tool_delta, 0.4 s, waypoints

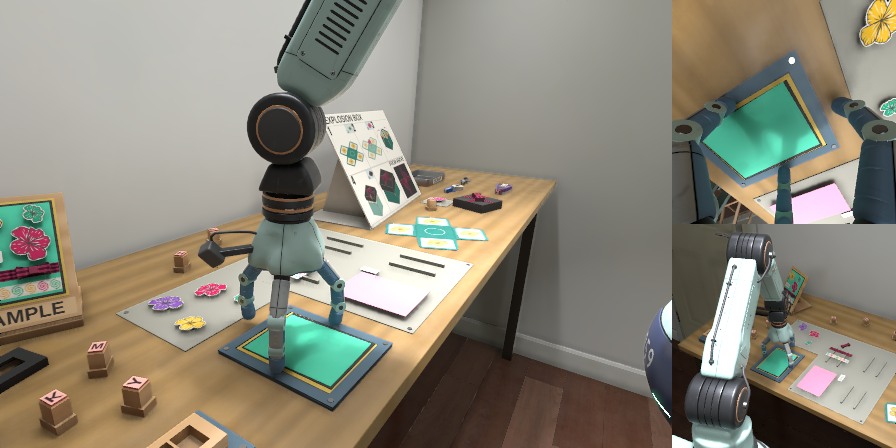R -57 288 461, -2 100 2, 6 -2 100, 119, tips 0 -68 147, 58 33 147, -59 34 147. Base. Camera 308, 1 31 95, 100 -2 0

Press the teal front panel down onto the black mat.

R501501493500500500499t500500500i500500500m500500500 B500500500
